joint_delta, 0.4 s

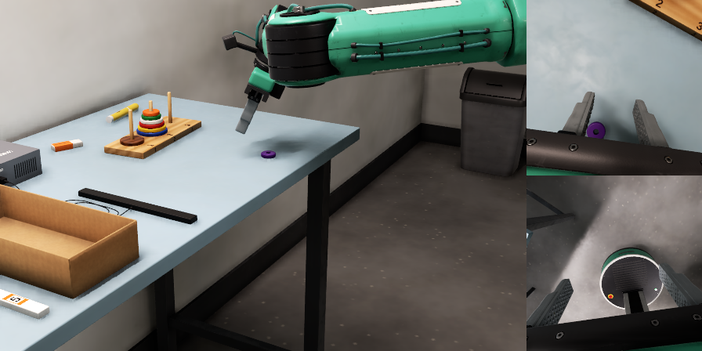R joints 102 7 -76 79 -81 107 -105, 575 58 316, 0 0 -100, 0 -100 0, 110. L joints 50 83 -56 100 61 -83 -93, 524 638 65, 16 36 -92, 92 -38 1, 50. Torso joints 587. Camera -890 984 510, 90 -25 -36, -26 -96 0

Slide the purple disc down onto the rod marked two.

R500500500499500500500500 L470525486583495509575500
